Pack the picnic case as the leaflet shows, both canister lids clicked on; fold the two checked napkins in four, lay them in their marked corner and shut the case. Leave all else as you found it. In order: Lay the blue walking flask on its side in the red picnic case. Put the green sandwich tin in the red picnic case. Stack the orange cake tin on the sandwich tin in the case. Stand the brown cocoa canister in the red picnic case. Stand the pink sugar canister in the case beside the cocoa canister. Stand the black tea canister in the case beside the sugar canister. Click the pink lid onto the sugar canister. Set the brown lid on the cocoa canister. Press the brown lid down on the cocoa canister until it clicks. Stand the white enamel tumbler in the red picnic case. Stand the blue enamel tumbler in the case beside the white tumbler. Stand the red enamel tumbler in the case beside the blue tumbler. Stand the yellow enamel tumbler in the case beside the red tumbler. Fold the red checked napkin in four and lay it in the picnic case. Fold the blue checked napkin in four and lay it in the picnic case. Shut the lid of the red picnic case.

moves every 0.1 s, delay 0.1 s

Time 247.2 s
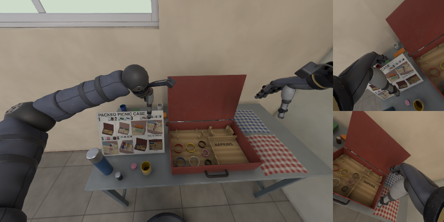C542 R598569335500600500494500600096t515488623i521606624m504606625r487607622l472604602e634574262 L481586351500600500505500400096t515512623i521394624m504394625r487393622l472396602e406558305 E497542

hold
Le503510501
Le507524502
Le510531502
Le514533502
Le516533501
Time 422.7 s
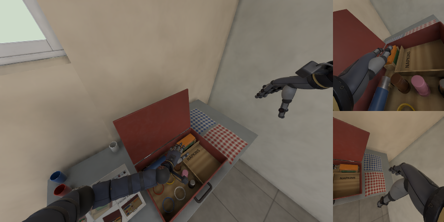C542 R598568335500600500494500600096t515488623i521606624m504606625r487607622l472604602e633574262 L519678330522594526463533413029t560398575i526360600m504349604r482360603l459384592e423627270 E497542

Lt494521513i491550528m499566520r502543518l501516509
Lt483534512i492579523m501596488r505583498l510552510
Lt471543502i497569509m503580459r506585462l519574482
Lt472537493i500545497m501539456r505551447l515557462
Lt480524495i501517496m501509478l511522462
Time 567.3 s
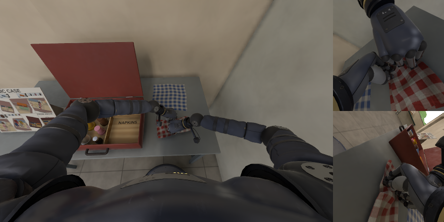C558 R511678320492597523402496481000t515550623i524550625m506548625r490542556l478541551e605603284 L508680339501600500402501482000t515465625i525452625m506451625r490457556l478458551e424590305 E497558

R502486501501498500500t500478501i501521502m501520501r500499506l501497506
R503490501500497500500t500472503i501516501m501516501r500499505l501499506
R506495500t499477502i499512500m500514501l500500504
R507499500500498499500i499505499m500507500r500500502
R506501500500497499500r500500502
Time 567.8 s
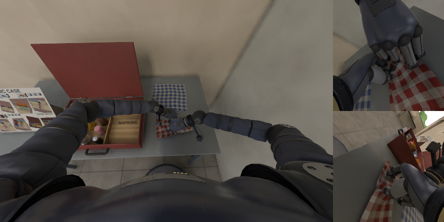C558 R514674320492597523402497478030t515524625i524569626m506569626r490541563l479539558e607601284 L508680339501600500402501482000t515465625i525452625m506451625r490457556l478458551e424590305 E497558

R504502500500497500500r500500502
R504502500500498500500r500500502
R503504500
R502506501r500499501
R500508501
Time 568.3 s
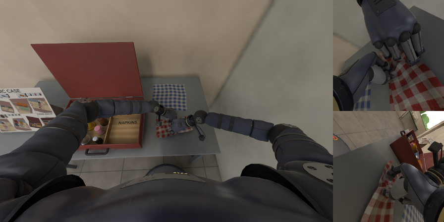C558 R516675320491597523403497474034t515522624i524571625m506571626r490541565l478539559e608600284 L508680339501600500402501482000t515465625i525452625m506451625r490457556l478458551e424590305 E497558

R500508500
R500509500
R500508500
R500506500
R500504501
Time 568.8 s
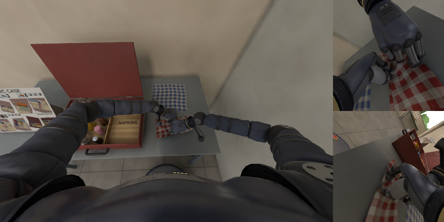C558 R516679320491597523403497474034t515522624i524571625m506571626r490540566l478539559e606602284 L508680339501600500402501482000t515465625i525452625m506451625r490457556l478458551e424590305 E497558

hold
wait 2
R500501501t500506500i500496500m500495500
hold
R499501501i500495500m500494500
Rt500505500i500495500m500494500
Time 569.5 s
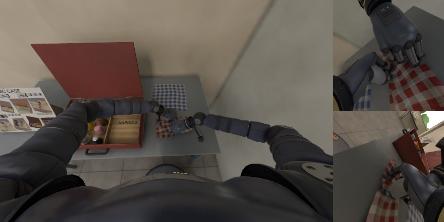C558 R515680320491597523403497475028t515525625i524569625m506567626r490540566l478539559e606602284 L508680339501600500402501482000t515465625i525452625m506451625r490457556l478458551e424591305 E497558

Rt500505500i500495500m500494500
Rt501505500i500495500m500494500
Rt501505500i500495500m500494500
Rt501506500i500494500m500494500
Rt500507500i500494500m500494500
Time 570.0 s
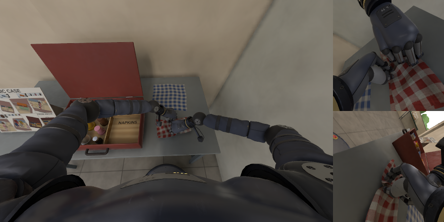C558 R515680320491597523403497475016t515530625i524563626m506559626r490540566l478539559e606602284 L508680339501600500402501482000t515465625i525452625m506451625r490457556l478458551e424591305 E497558

Rt500507499i500493499m500494499
Rt501507499i500492499m500494499
Rt501507499i499493499m500494499
Rt501506499m500494499
Rt502516495i498492497m499492496r500500499
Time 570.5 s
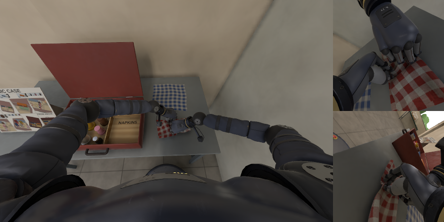C558 R515679320491597523403497475004t514535625i524556626m507551626r490540566l478539559e606602284 L508680339501600500402501482000t515465625i525452625m506451625r490457556l478458551e424591305 E497558

Rt504530488i496485494m498486492r500500497l501500497
Rt506540480i495481491m497482488
R501502500r500500497
R501502500m498481488r500500497l501501498
Ri492488494l501501498
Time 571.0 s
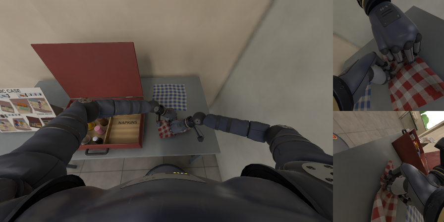C558 R515679320491597523403497475000t515537625i528550624m507552627r490540562l479539556e606602284 L508680339501600500402501482000t515465625i525452625m506451625r490457556l478458551e424591305 E497558

R501502500r500500497l500500498
R500502500i494486494l500500498
R499502501i498484493r500501497l500500498
Rl500501498
R500502501i496486493
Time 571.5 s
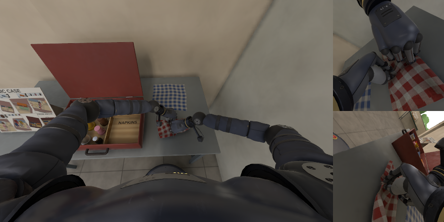C558 R515679320491597523403497474000t513537625i522551625m506552627r490540558l479540553e606602284 L508680339501600500402501482000t515465625i525452625m506451625r490457556l478458551e424591305 E497558

Ri499485493r499501499l500501499
R499502501l500501499
Rr500501499
Ri502485493r500501499
Rr500502499
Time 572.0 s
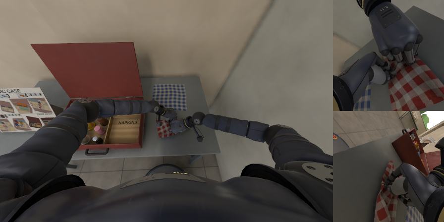C558 R514679320491597523403497474000t512537625i517550624m506552627r490542557l478542551e606602284 L508680339501600500402501482000t515465625i525452625m506451625r490457556l478458551e424591305 E497558

hold
hold
hold
hold
hold
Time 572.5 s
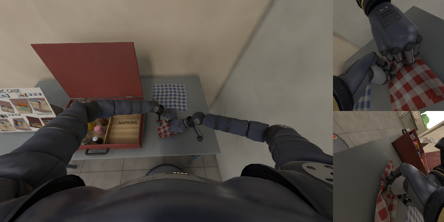C558 R514679320491597523403497474000t513537625i521550625m506552627r490543556l478542551e606602284 L508680339501600500402501482000t515465625i525452625m506451625r490457556l478458551e424591305 E497558

hold
hold
hold
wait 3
R500496500 L499499500
R499490500 L499493500
